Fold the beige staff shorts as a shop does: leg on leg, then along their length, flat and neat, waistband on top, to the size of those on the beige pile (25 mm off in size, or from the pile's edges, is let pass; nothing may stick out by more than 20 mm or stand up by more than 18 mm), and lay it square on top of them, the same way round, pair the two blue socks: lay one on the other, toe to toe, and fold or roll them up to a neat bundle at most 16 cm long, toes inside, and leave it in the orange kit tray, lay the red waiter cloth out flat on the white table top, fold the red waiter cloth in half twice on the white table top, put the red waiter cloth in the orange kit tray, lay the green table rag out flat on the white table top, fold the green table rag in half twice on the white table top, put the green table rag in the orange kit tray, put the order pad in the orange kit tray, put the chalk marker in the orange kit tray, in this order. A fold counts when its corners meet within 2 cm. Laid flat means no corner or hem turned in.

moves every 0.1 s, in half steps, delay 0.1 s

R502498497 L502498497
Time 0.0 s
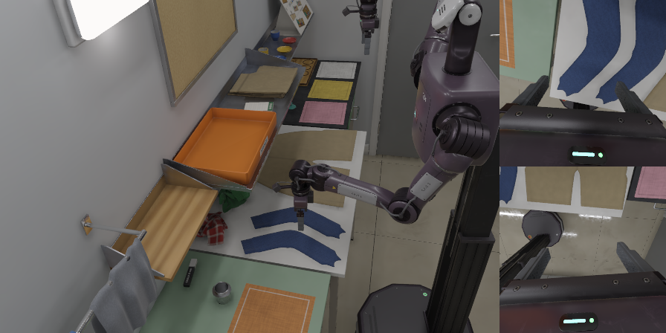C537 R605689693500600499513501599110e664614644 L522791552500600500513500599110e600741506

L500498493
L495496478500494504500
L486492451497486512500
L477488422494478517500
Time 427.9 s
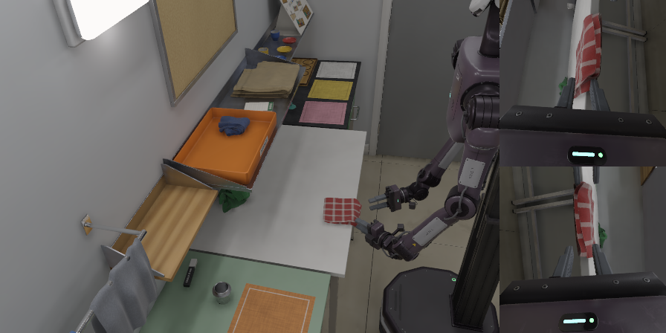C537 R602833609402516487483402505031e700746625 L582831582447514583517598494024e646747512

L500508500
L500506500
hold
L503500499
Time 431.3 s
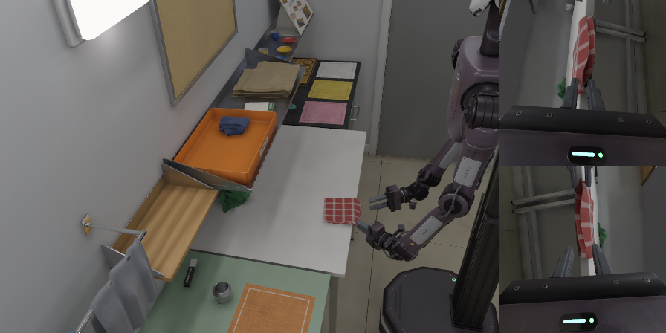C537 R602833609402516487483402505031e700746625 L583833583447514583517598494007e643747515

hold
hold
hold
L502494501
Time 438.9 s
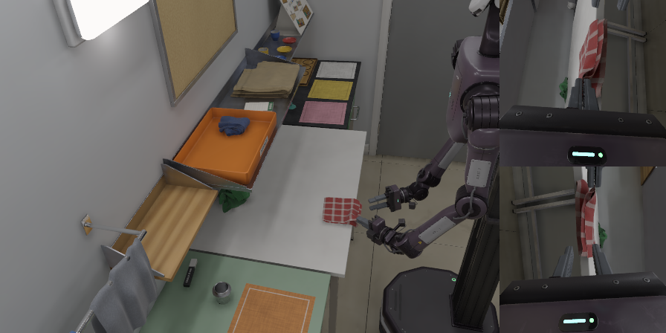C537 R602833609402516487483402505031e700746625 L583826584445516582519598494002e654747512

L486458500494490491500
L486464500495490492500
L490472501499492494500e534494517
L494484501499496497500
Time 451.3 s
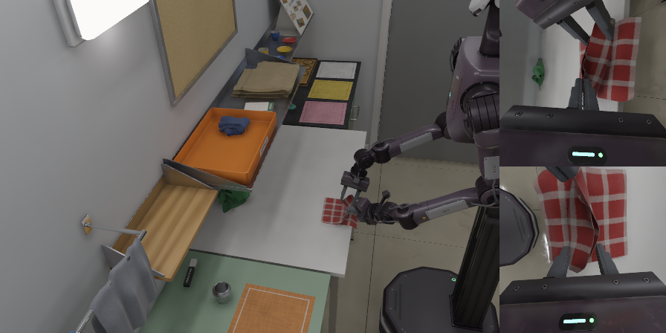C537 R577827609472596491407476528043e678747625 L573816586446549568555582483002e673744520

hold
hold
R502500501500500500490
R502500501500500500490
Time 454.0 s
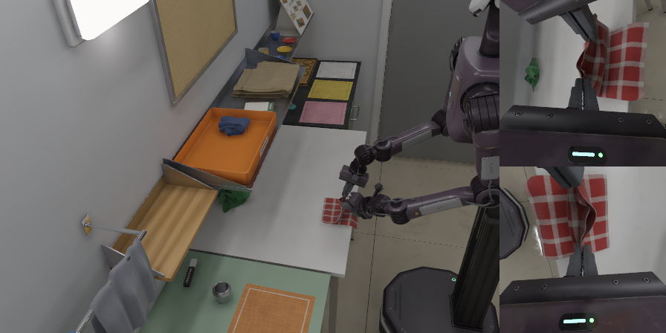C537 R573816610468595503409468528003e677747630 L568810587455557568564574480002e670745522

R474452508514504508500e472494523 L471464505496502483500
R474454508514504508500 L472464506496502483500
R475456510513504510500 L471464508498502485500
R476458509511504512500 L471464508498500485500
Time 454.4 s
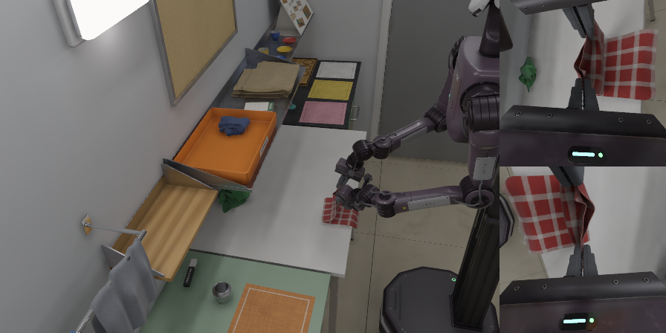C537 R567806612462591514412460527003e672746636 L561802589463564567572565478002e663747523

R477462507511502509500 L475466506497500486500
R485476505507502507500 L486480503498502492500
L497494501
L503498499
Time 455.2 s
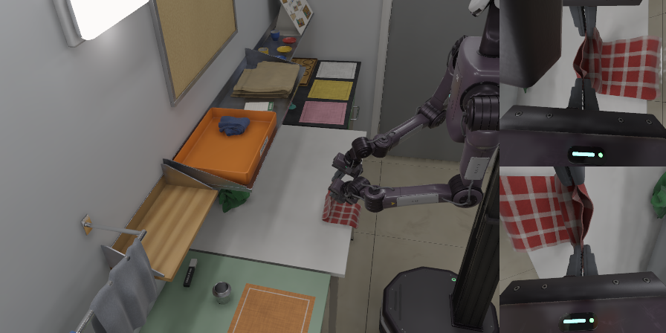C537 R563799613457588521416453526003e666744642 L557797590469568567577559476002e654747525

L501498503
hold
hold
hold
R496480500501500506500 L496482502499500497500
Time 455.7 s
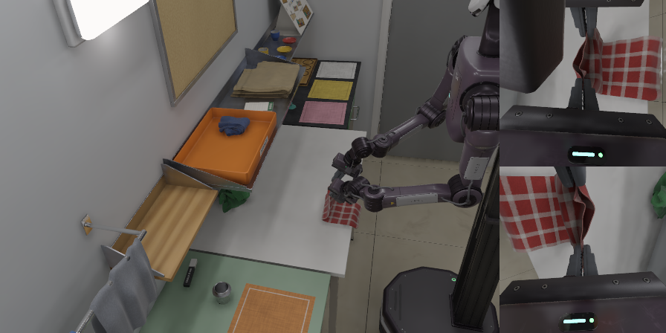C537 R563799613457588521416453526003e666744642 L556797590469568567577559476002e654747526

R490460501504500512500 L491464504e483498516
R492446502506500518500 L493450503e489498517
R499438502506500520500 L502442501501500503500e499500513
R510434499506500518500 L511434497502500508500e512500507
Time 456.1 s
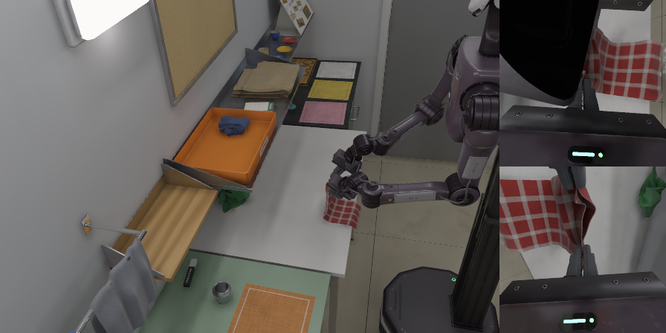C537 R561792613450584523420446525003e665742646 L555790591469568566578558476002e652747528

R519430495505500515500 L522430495503500511500e524498503
R527430491503500514500 L529432492504500512500e532498501
R531432488503500514500 L532432489504500512500e535498501
R532434489504500512500 L532434489504500512500e533496499
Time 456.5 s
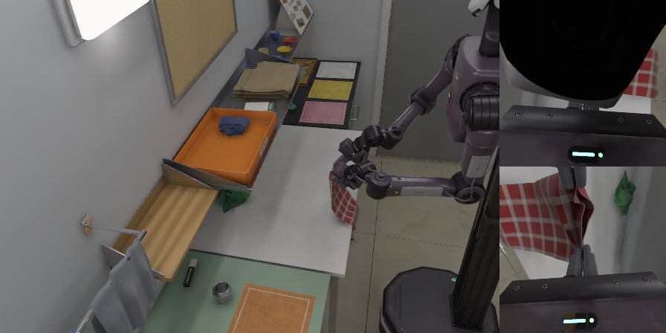C537 R564777613440576525427435522003e660736659 L559776590464564567573564478002e658747529

R531436491504500512500 L531436491504500512500e528498482
R526440492504500509500 L526442492504502512500e517500466
R520444494505502508500 L522446495504502509500e508500476
R516450493503502507500 L517450496503500507500e501500494
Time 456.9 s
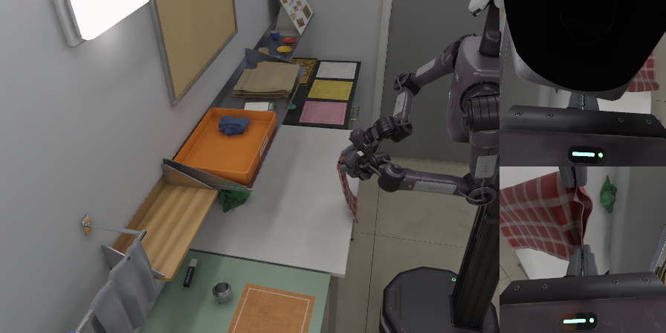C537 R571763611433570527433428520003e645721670 L565762588458559569567571479002e665746525

R510456495501500506500 L512458496501500506500e497502501
R508466495 L508468498
R507476497 L504478500
R504488498 L503488499
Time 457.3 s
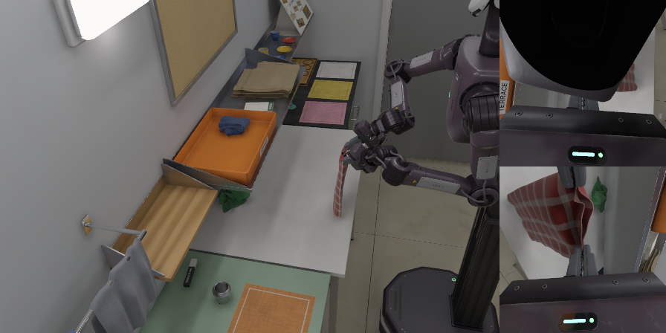C537 R573754610431567528436426520003e637709673 L568753587456557570564574480002e666746524

hold
R503498499
R503498499
hold
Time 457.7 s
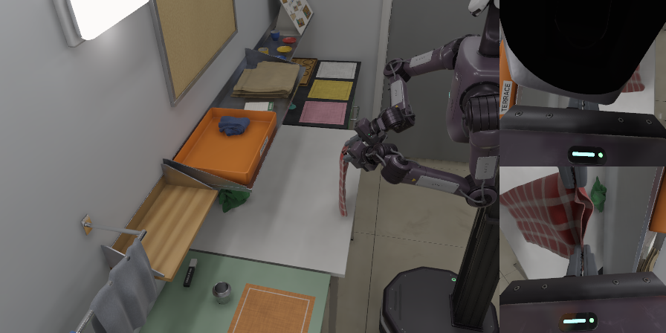C537 R573753610431567528436426520003e636709673 L568751587456557570564574480002e665746524

hold
hold
L504498498
hold
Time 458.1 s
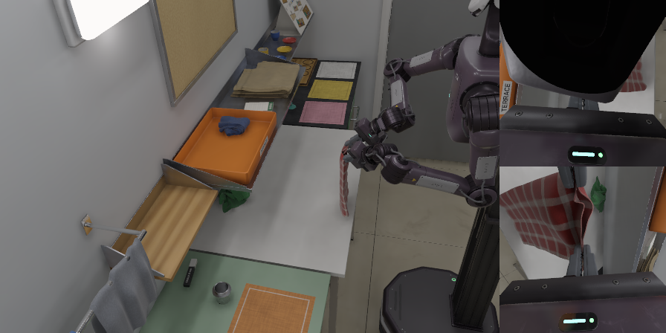C537 R573753610431567528436426520003e636709673 L568751587456557570564574480002e665746524

hold
hold
hold
hold
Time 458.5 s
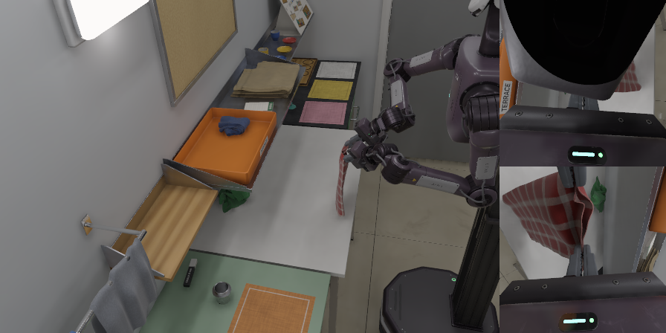C537 R573753610431567528436426520003e636709673 L568751587456557570564574480002e665746524

hold
hold
hold
hold
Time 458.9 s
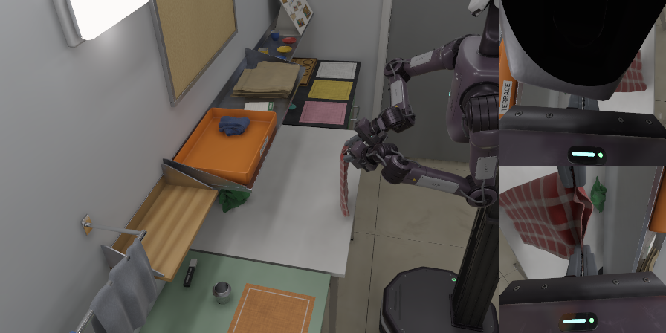C537 R573753610431567528436426520003e636709673 L568751587456557570564574480002e665746524

hold
hold
hold
hold
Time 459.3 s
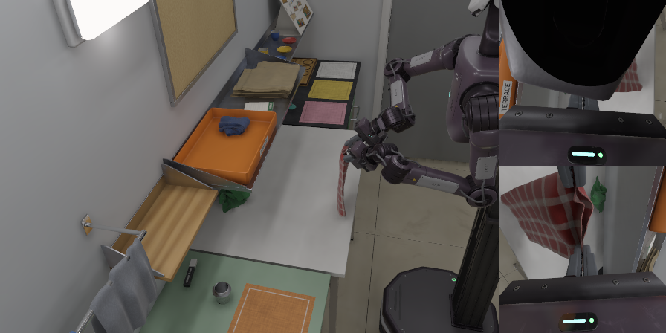C537 R573753610431567528436426520003e636709673 L568751587456557570564574480002e665746524

hold
hold
hold
hold
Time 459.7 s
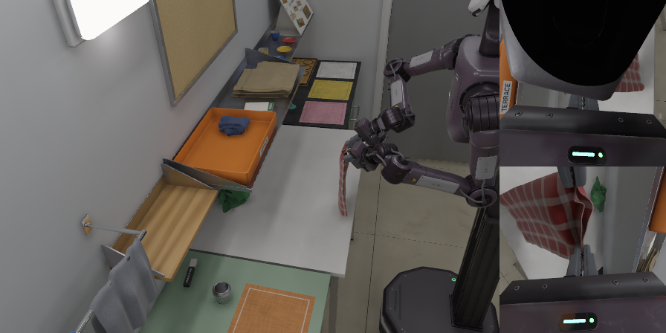C537 R573753610431567528436426520003e636709673 L568751587456557570564574480002e665746524

hold
hold
hold
hold
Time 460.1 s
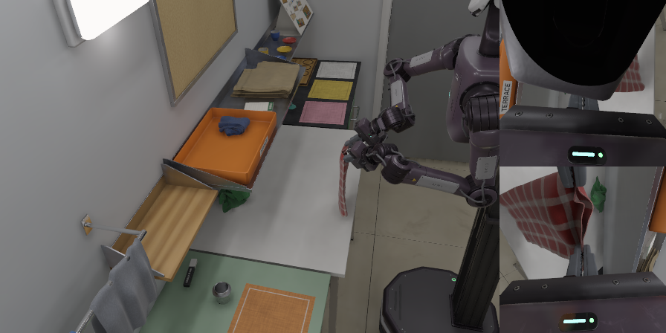C537 R573753610431567528436426520003e636709673 L568751587456557570564574480002e665746524

hold
hold
hold
B493500500
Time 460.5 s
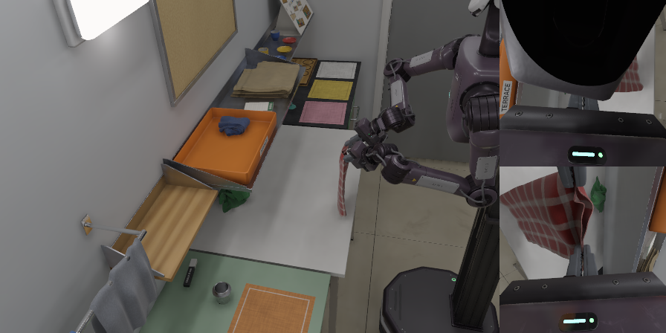C537 R573753610431567528436426520003e636709673 L568751587456557570564574480002e665746524

B480500500
B466500500
B460500500
B463500500
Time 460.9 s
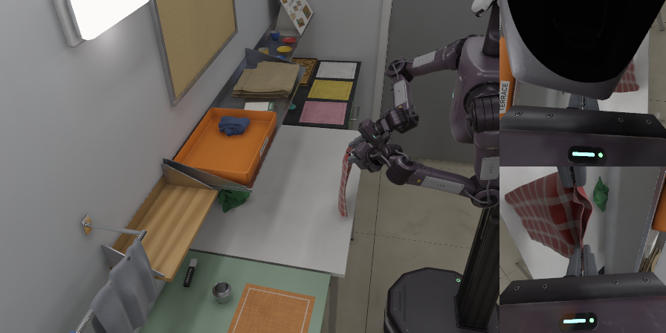C537 R579754608432567528435426520003e644708671 L574752585457557570565574480002e673746521

B475500500
hold
hold
hold
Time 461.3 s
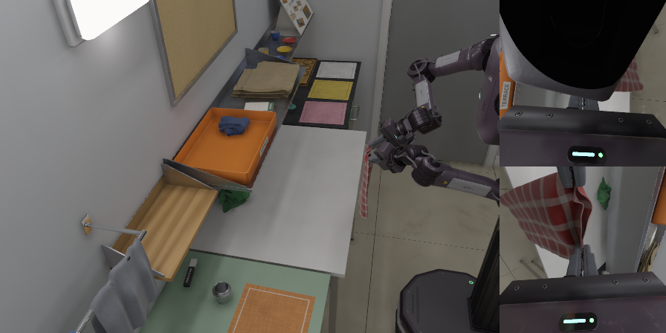C537 R594752604431566528437425519003e656709667 L589750580456556570564575481002e683746518

L494502501
hold
hold
hold
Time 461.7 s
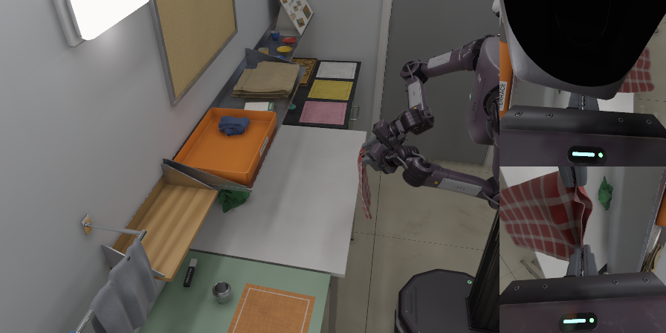C537 R589753605431567528436426520003e654708668 L584752582457557570564574480002e682746518

hold
hold
hold
hold
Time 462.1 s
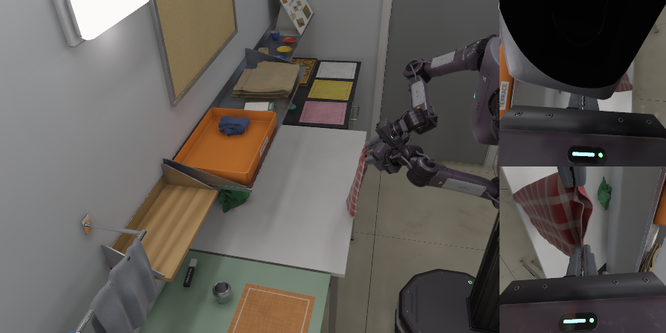C537 R591753605431567528436426520003e655709668 L586751581456557570564574480002e682746518

R511498497 L509498496
R515500495 L514502497
R517508496 L515508495
R517514496 L515512495
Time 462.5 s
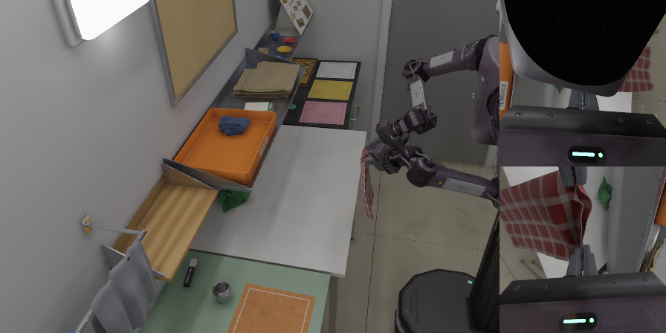C537 R592753604431567528436426520003e654708668 L586752581456557570564574480002e684746518

R515520495 L514520497
R512524496 L511526497
R509528496 L509528496
R508530498 L507528497
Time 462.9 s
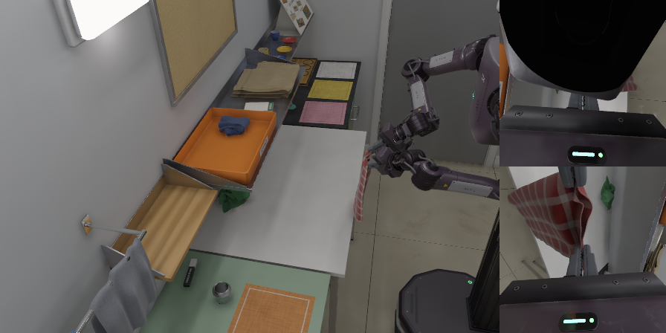C537 R594758604431567528436426519003e653707667 L589756580457557570564574480002e689745517

R506528499 L506530499
R503528499 L503530499e510496506
R503526499 L500526500
R502522501 L500520500
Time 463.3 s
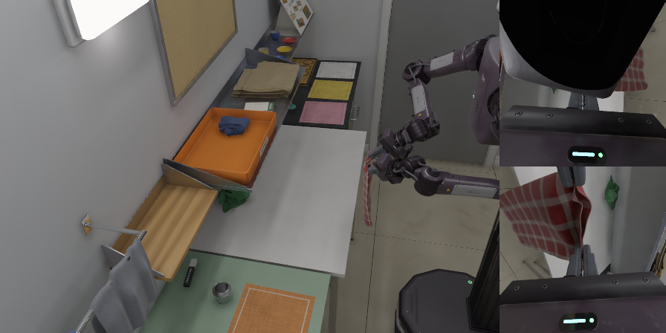C537 R595764603431567528436426519003e654710666 L590763580457557570564574480002e693744517

R503516499 L503516499
R501508498 L503508499
L503502499
R503500499
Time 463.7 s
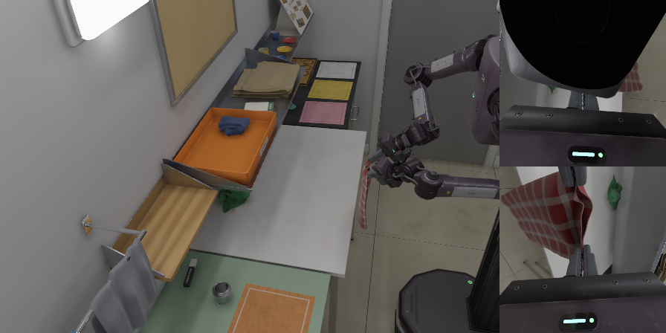C537 R595768604431567528436426519003e656713666 L589767580456557570564574480002e694744517

hold
hold
hold
hold
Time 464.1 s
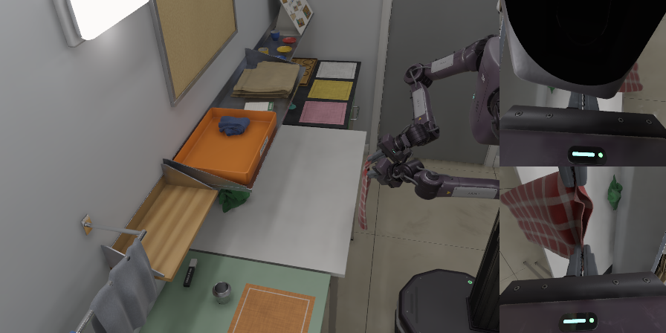C537 R595769604431567528436426519003e656713666 L589767580456557570564574480002e694744517

hold
R504496498
hold
hold
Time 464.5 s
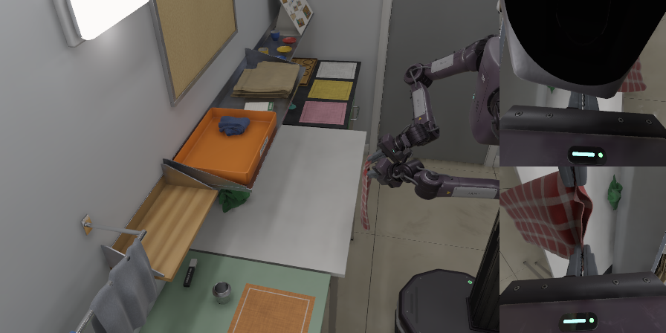C537 R595768604431567528436426519003e656713666 L589767580456557570564574480002e694744517

hold
hold
hold
hold
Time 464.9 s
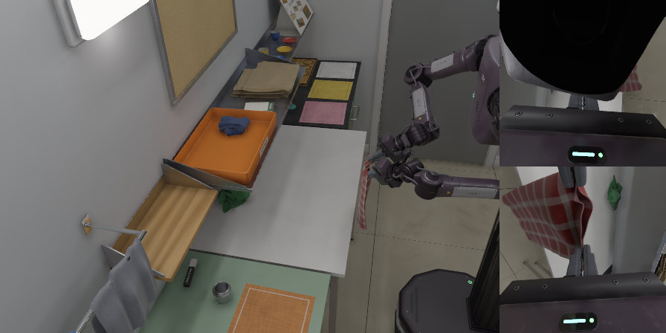C537 R595768603431567528436426520003e656713666 L589767580456557570564574480002e694744517

hold
hold
hold
hold
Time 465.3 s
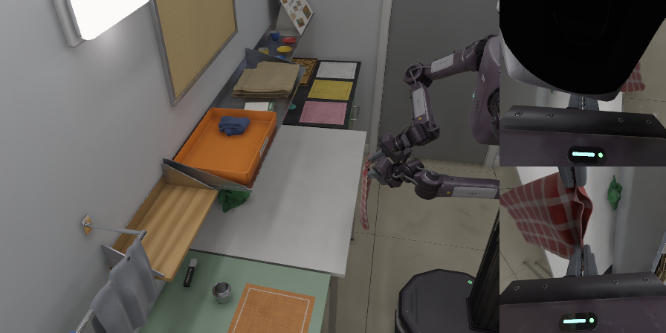C537 R595768603431567528436426520003e656713666 L589767580456557570564574480002e694744517

hold
hold
hold
hold
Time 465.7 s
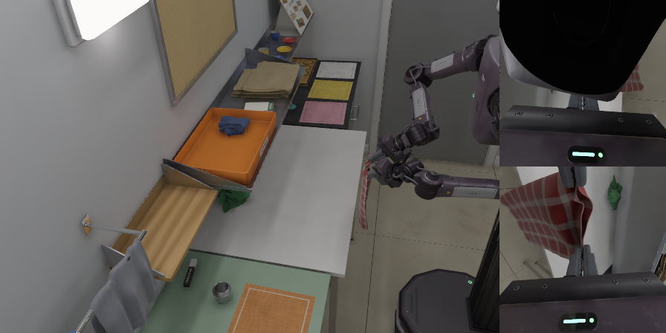C537 R595768603431567528436426520003e656713666 L589767580456557570564574480002e694744517

hold
R499500502 L497502501
R493504503500500500500 L492504502
R483510504499500497500 L482508506501500498500
R474514505 L474512508499500497500
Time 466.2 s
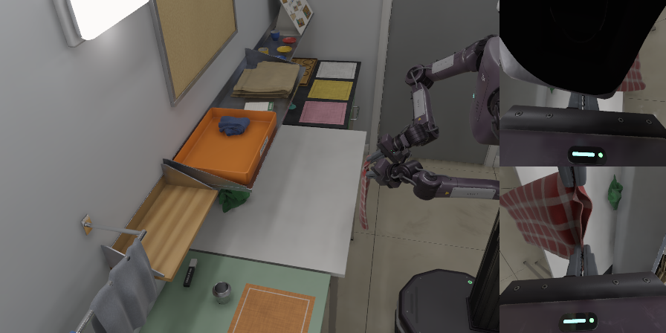C537 R593769604432567528435426520003e657714666 L588768581457557570564574480002e693744517

R468518511499500497500 L467518508498500496500
R463518510499500497500 L463522510499500494500
R462522512499500497500 L462524512499500494500e453508515
R463522510498498496500 L463524510498500496500
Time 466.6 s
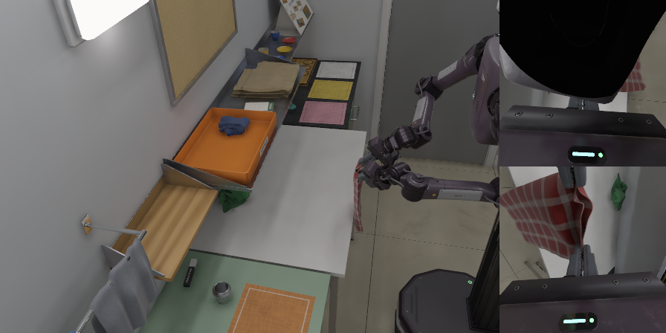C537 R585774606434570528433429520003e667726663 L580772583459559570567571479002e684746518

R465524511498498496500 L463522510498498496500
R465524511498500496500 L464522508499498494500
R463522510498500496500 L465524511499500494500
R464522508499500494500 L463524510499500494500
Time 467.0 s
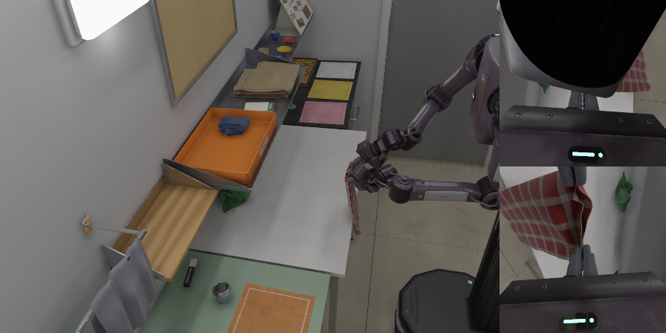C537 R577779609437573527430432521003e675734656 L571778586461561569570568479002e674747520

R463524510 L463524510498500496500
R463522510499500497500 L463524510498500496500
R465522511499500494500 L463522510499500494500
R465520511499500494500 L463520510499500494500e450492516
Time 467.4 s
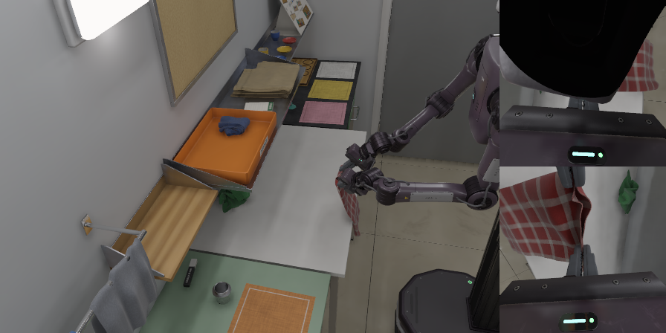C537 R568785612440575526428434522003e675737648 L563784588464564568572565478002e664747521

R462520512498498496500 L460518511498500496500
R460518511498498496500 L461518514498500496500
R460516511498500496500 L462518512498498496500
R459514512 L460514511498498496500
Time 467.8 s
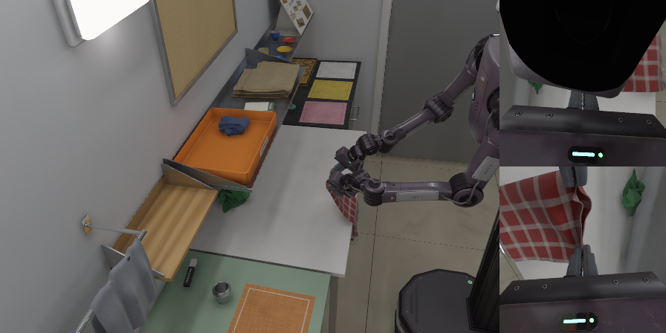C537 R559790614443578525425438522003e672738642 L553789591466566567575562477002e654745524

R461512514499500497500 L460512511499500497500
R459508512500500496500 L459510512500500496500
R463508510498500496500 L462508512
R470506510 L469504509498500496500
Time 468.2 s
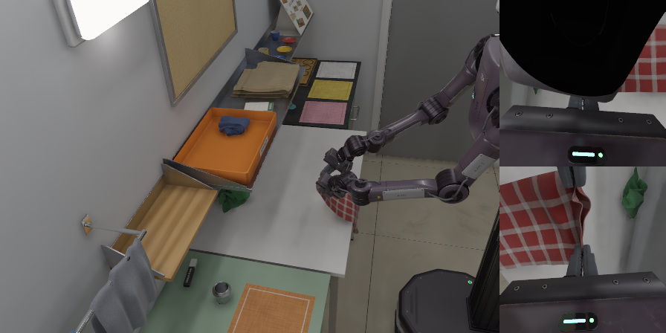C537 R550793617445580524423440523003e665736636 L544792594468567567577560477002e643741525

R480502509498500499500 L480502506
R490498505 L488498504
hold
R502496501
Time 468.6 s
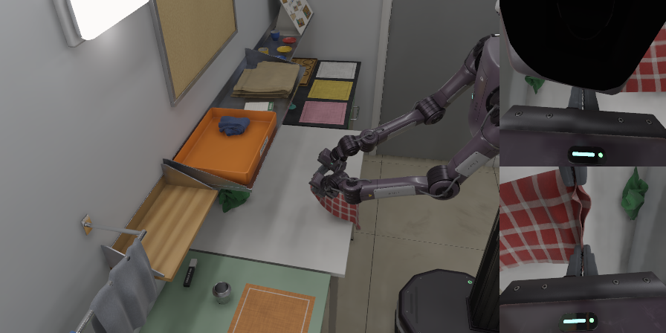C537 R545794618446581523423441524003e661734633 L539792595469568566577559476002e636738527

L504498500
R502498501501500498500
hold
hold
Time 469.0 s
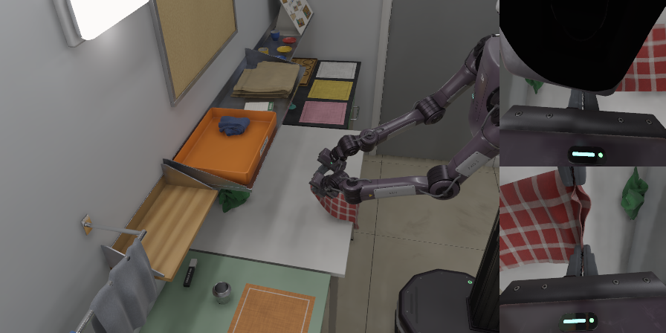C537 R545794619446581524422441523003e660734633 L539792595469568566577559476002e636738527

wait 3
R503498502
R503498502
hold
L504496500
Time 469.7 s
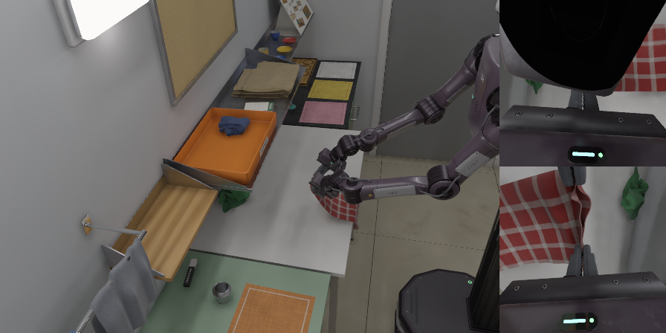C537 R545794619446581524422441523003e660734633 L539792595469568566577559476002e636738527

hold
B503500500
B511500500
B521500500
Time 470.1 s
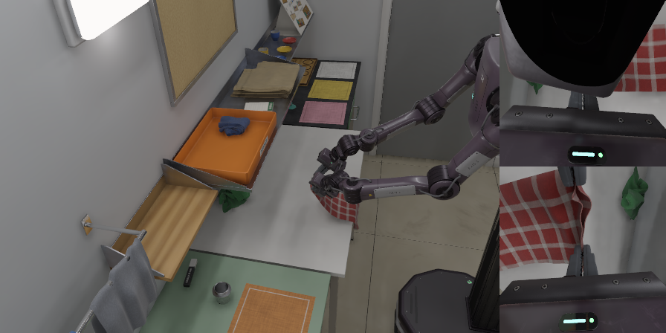C537 R545794619446581524422441523003e660734633 L539792595469568566577559476002e635738527

B529500500
B533500500
B531500500
B523500500
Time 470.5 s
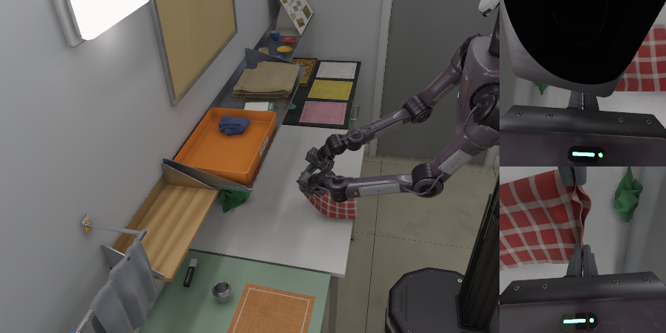C537 R531795623446581524422442523003e648733636 L525793599469568566578559476002e624737530

B511500500
hold
hold
hold
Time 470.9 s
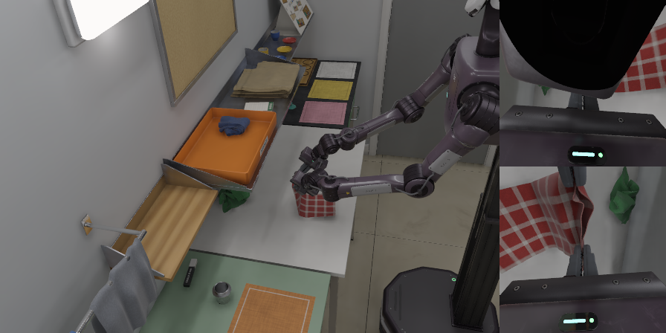C537 R528794624446581524422441523003e643734639 L522792600469568566577559476002e619739532

hold
hold
hold
L503498499
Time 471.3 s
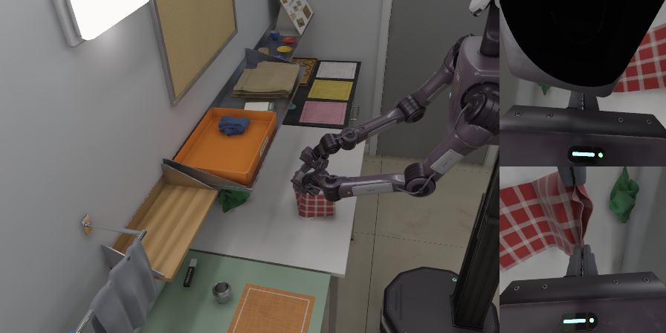C537 R528794624446581524422442523003e643734638 L522793601469568566578559476002e618738532

hold
hold
hold
hold
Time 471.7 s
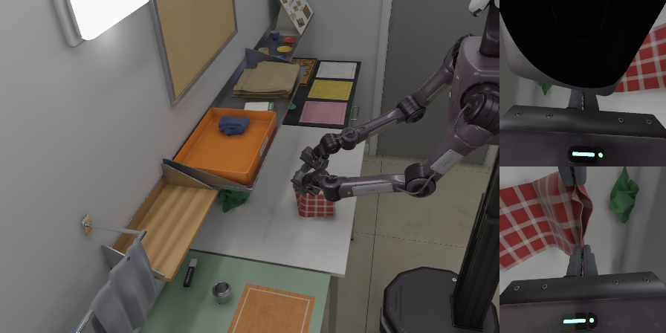C537 R528794624446581524422441523003e643734638 L522792600469568566577559476002e619738532

hold
hold
hold
R503502499498498499500 L504500500498498499500
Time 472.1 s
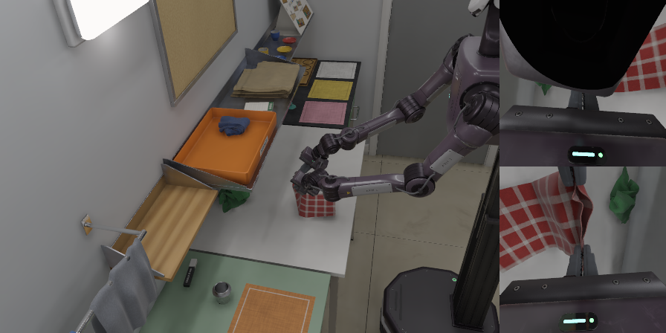C537 R528794624446581524422441523003e643734638 L522792600469568566577559476002e618738532

R499508502499496497500 L504506500499496497500
R496518502498492496500 L504514500500492496500
R494526501499490494500 L504522500499488494500
R502528501499488494500 L514524500499488494500
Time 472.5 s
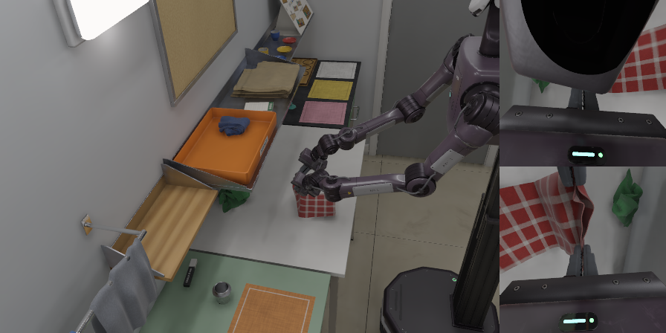C537 R527798624447582521420444521003e642733637 L522795600468569565580557480002e619738532

R510526499499488497500 L523524498498488496500
R520522498498490499500 L529520495498490499500
R525518497500492500500 L533516497500494500500
R530516497502494501500 L534516495501494503500
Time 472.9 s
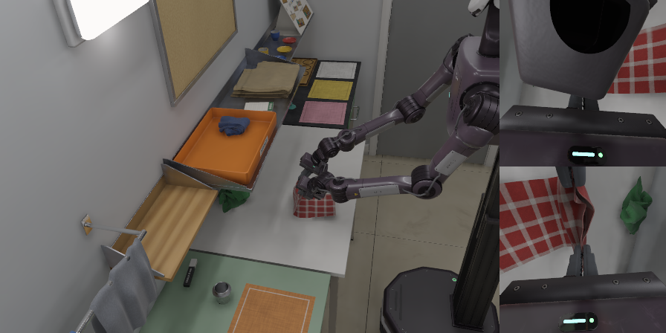C537 R529803624447584516418445515003e643734638 L527800600464570561582555485002e625741532

R530516497501496503500 L533516497
R528516496500498504500 L531518496502498504500
R525516497501500506500 L528518496501500506500
R525518497501500506500 L529522495501500506500
